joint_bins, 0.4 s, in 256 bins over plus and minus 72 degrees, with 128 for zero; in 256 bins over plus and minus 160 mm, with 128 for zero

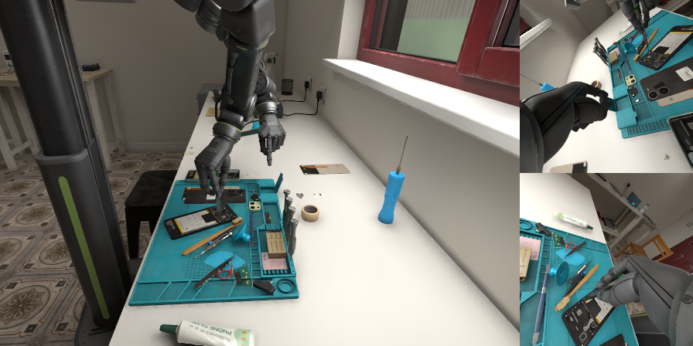R joints 64 40 -133 98 -106 71 33, 255 -296 847, 2 -4 -100, -78 -63 1, 3, tips 12 31 105, 20 45 106, 5 47 105, -8 35 52, -18 34 47. L joints 58 -2 -120 53 113 -18 -44, 421 -120 842, -6 0 -100, -13 99 1, 0, tips 28 -65 79, 24 -89 104, 5 -33 54, -8 -32 49, -18 -31 46. Torso joints 924. Base. Camera 189 -866 1180, 25 86 -45, 96 -26 2

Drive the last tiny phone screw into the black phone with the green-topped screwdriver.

128 128 128 128 128 128 128 0 128 128 128 128 128 128 128 128 128 128 128 128 128 128 128 128 128 128 128 128 128 128 0 128 128 128 128 128 128 128 128 128 128 128 128 128 128 128 128 128 128 128
